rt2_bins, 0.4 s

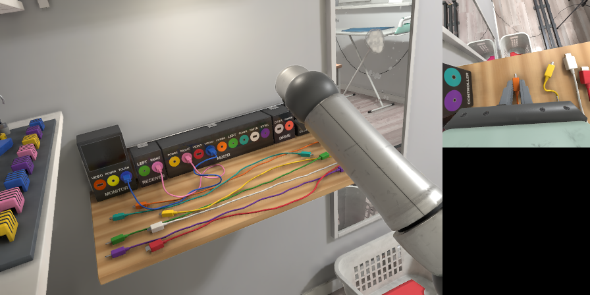R 549 -400 26, -21 -45 -87, -91 42 0, 14. Base. Camera -17 473 482, 72 -57 -40, -66 -73 -15

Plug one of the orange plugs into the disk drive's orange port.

0 130 131 147 128 128 161 255 128 128 128
